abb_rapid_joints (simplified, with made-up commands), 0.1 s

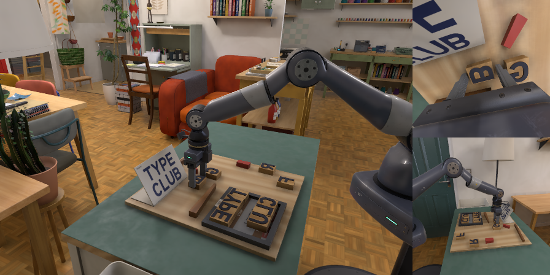R joints 24 70 45 0 65 15, 631 -256 40, 0 0 -100, -63 -78 0, 66. Torso joints 507. Base. Camera 781 550 540, -20 -90 -39, -98 21 2
MoveAbsJ [24.2,70.0,45.0,-0.1,64.6,14.6], v10, fine, tool0;
g_MoveTo 65.7;
Set_torso [506.5];
Set_base [0.0,0.0,0.0];

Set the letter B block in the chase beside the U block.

g_MoveTo 47.7;
